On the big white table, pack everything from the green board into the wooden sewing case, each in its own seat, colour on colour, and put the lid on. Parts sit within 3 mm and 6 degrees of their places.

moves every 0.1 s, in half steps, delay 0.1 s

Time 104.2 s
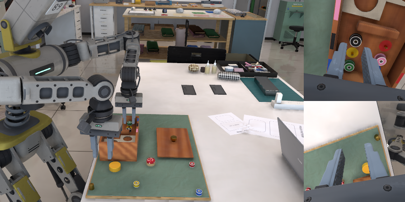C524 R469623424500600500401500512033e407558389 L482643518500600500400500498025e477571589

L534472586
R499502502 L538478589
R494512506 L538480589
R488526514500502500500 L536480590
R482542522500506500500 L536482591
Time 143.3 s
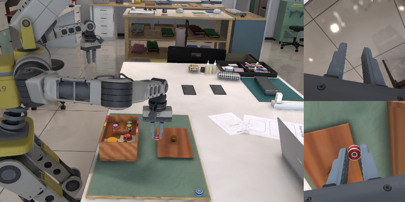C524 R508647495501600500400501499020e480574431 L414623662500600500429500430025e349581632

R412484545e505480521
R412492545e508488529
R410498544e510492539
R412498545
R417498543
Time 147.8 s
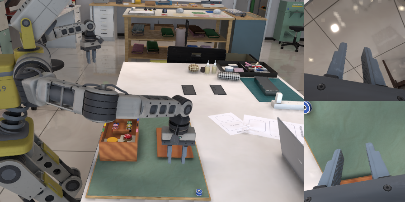C524 R530650455500600501400500499037e472576415 L414623662500600500429500430025e349581632

R570518432
R560514443
R548510455
R534508468
R523506480
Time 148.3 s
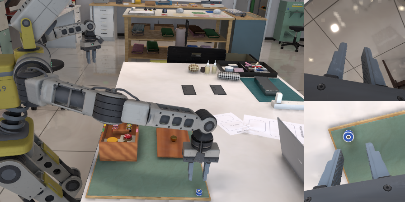C524 R545654439500600501400500499037e477581423 L414623662500600500429500430025e349581632

R511504492
R504500497
hold
R500500500
R500504500
R497518501
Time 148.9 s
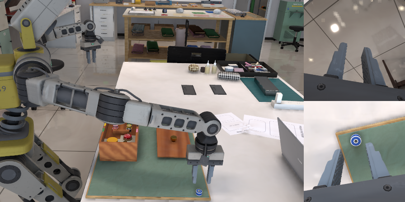C524 R548655437500600500400500499037e478583426 L414623662500600500429500430025e349581632

R495536502
R496548500
R500548500
R500536500498500499500
R500522500
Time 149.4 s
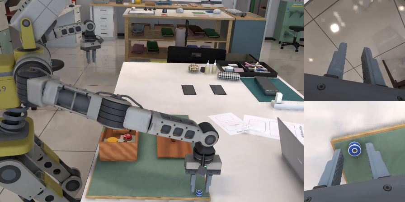C524 R547665437500600500400500499037e479588427 L414623662500600500429500430025e349581632

R500510500
hold
hold
R500500500500500500480
hold
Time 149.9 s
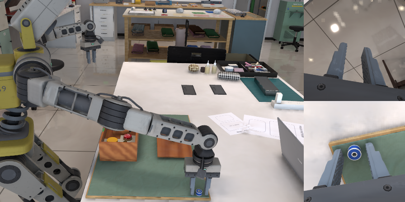C524 R547667437500600499400500499037e479589428 L414623662500600500429500430025e349581632

hold
R500500500500500500494
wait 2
R496480504
R490464511
R475458528
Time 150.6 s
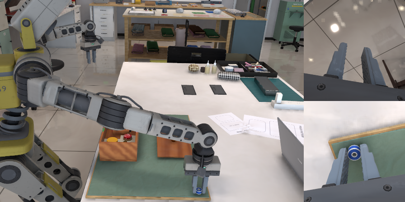C524 R546664438501600499400501499020e479588427 L414623662500600500429500430025e349581632

R458464548
R442468565
R433474578e486468475 Le499500502
R429476583
R429476583
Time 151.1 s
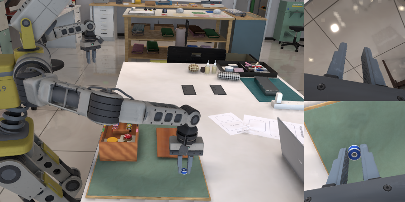C524 R533656454501600499400501499020e474579418 L414623662500600500429500430025e349581632

R429476583
R429474583
R429474583
R429476583e512482522
R429476583e516482531
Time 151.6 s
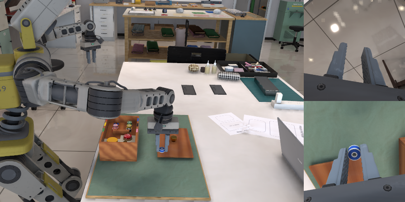C524 R514649476501600499400501499020e474575418 L414623662500600500429500430025e349581632

R430476581e518484536
R430480581e519484543
R429484583e521484551
R428490585e523488561
R428496585e523494565
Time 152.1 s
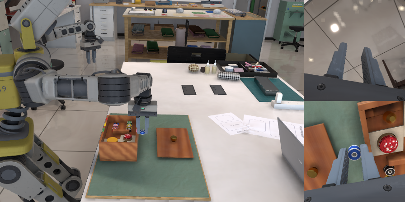C524 R494643498501600499400501499020e479570429 L414623662500600500429500430025e349581632

R429502583e520494575
R429500583
R429498583
R432500577
R444500566
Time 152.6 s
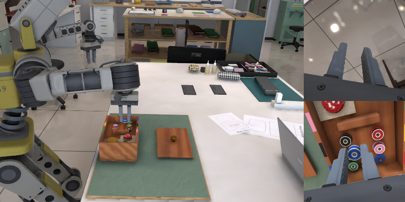C524 R475643521501600499400501499020e484569450 L414623662500600500429500430025e349581632

R455500553
R468500537
R479500523
R492500512
R498500504
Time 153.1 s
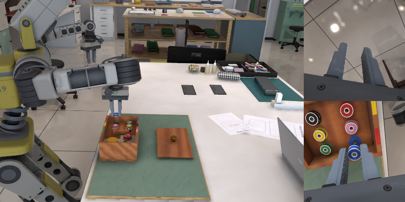C524 R466643532500600499400500499020e484569465 L414623662500600500429500430025e349581632

hold
hold
hold
R501518498
R501538498
R500546500502500501500
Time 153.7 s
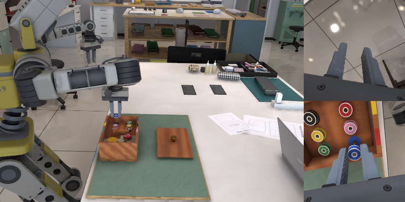C524 R466646532500600499400500499020e484570465 L414623662500600500429500430025e349581632

R500540500
R500530500
R500518500e500504504
hold
hold
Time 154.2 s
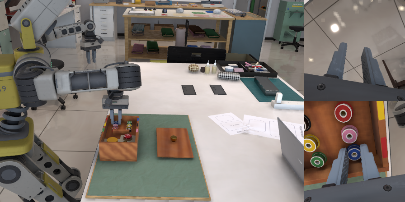C524 R466654532500600500400500499020e484575466 L414623662500600500429500430025e349581632

hold
R500500500500500500510
R500500500500500500505
hold
hold
R500490500
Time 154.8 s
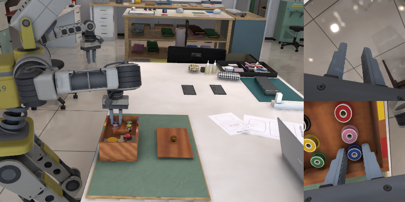C524 R466654532500600500400500499025e484574466 L414623662500600500429500430025e349581632

R500472500
R504452500
R513436497
R536442491
R570470482
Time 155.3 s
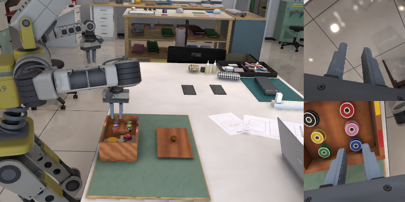C524 R466647532500600500400500499025e484570464 L414623662500600500429500430025e349581632

R596496475
R604508472
R605512475498498499519
R605516475
R603522474500500500500
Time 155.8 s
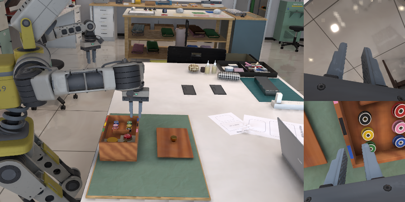C524 R491642525500600500400500498030e485571455 L414623662500600500429500430025e349581632

R601526473e502516501
R598532476
R594534478
R582536479
R569528483
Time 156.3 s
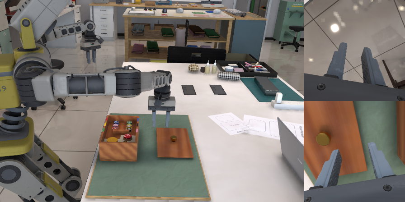C524 R517649518499600500400499498044e485577457 L414623662500600500429500430025e349581632

R550522490
R535514493
R520508497
hold
hold
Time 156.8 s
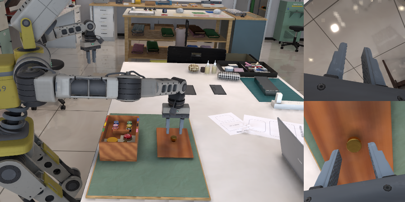C524 R530655515499600500400499498044e485582462 L414623662500600500429500430025e349581632

hold
R500512500
R500528500
R499536502
R499534502
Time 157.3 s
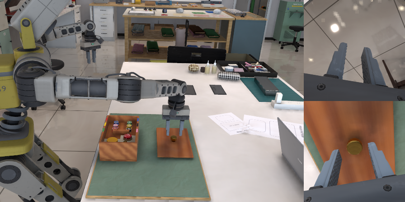C524 R530658515500600500400500498044e485584462 L414623662500600500429500430025e349581632

R500526500
R500516500
hold
R500502500
R500500500501500498477
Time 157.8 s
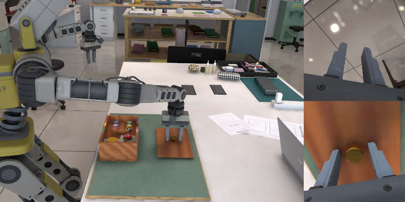C524 R530663516500600500400500498044e485587464 L414623662500600500429500430025e349581632

hold
hold
hold
hold
hold
R498482499500500500490
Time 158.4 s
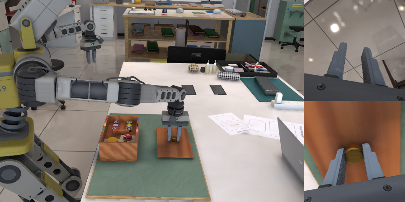C524 R530664516500600500400500498027e485587463 L414623662500600500429500430025e349581632

R494464499
R485444499
R470436498
R454428494
R438428493
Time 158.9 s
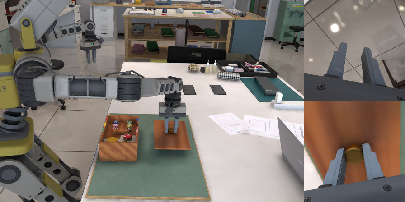C524 R525652515501600500400501498027e485581458 L414623662500600500429500430025e349581632

R432430492
R428438492
R419462492
R409486490e492480467
R403500489e492482471
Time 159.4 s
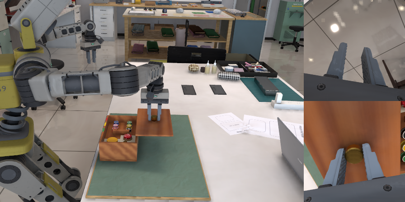C524 R505638513501600500400501498027e484570446 L414623662500600500429500430025e349581632

R404504490
R408504491
R413504490
R428502492
R443500493
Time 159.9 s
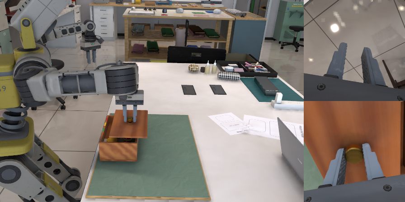C524 R481639510501600500400501498027e482568440 L414623662500600500429500430025e349581632

R462500496
R476500499
hold
hold
R500498500
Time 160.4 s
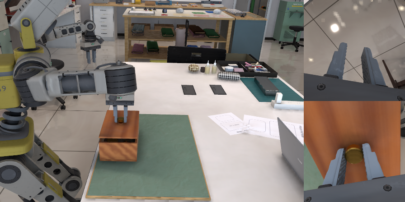C524 R473639509500600500400500498027e482567440 L414623662500600500429500430025e349581632

hold
R500500500
R498504499498500504500
R496508496497500505500
R497508496495500506500
R499506497496500504500
R500504500
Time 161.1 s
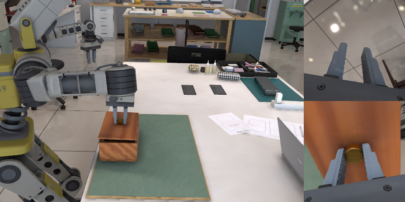C524 R473641509497600498400497498027e482568440 L414623662500600500429500430025e349581632

R502504501
R504502504
R505502507
R502502505502500496500e500494504
R499504502504500496500e498494495
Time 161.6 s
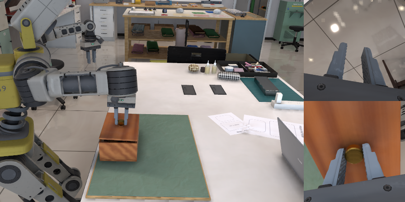C524 R474642510496600497400496498027e483569442 L414623662500600500429500430025e349581632

R500504500505500494500
R500504500
R500502500502500496500
R498502499
hold
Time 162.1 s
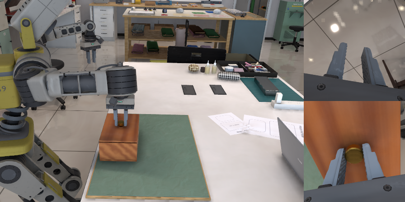C524 R473643510500600500400500498027e482569441 L414623662500600500429500430025e349581632

hold
hold
R500500500500500500517
hold
hold
hold
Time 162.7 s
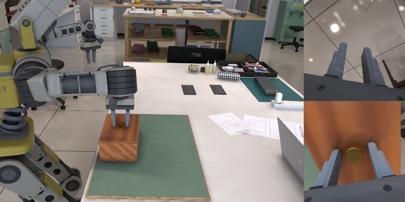C524 R473644510501600500400501498044e482569441 L414623662500600500429500430025e349581632

R499492497
R499474493
R505460478
R508454457
R510452436
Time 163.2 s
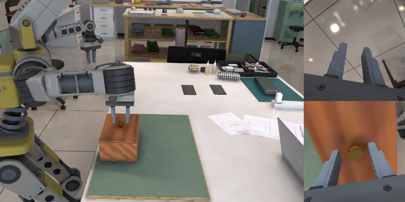C524 R474638506501600500400501498044e481567437 L414623662500600500429500430025e349581632

R514450420
R515452418
R512460428
R508470444e464496448
R507476459
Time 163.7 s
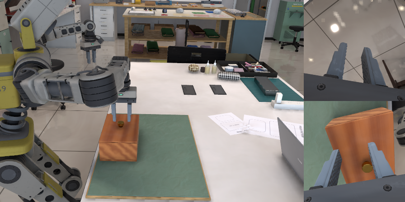C524 R477625487501600501400501498044e471565416 L414623662500600500429500430025e349581632

R505484473
hold
hold
hold
hold
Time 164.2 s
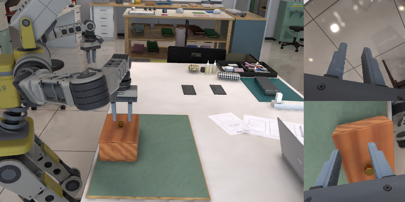C524 R478623482501600500400501498044e467565410 L414623662500600500429500430025e349580632

hold
hold
hold
hold
hold
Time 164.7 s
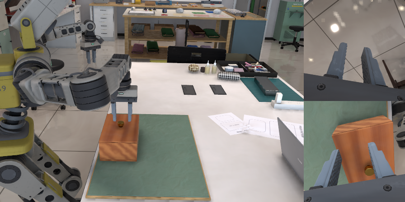C524 R478623482501600500400501498044e467565410 L414623662500600500429500430025e349580632

hold
hold
hold
hold
hold
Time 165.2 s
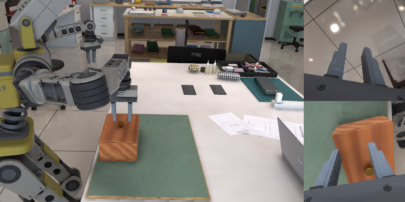C524 R478623482501600500400501498044e467565410 L414623662500600500429500430025e349580632

done
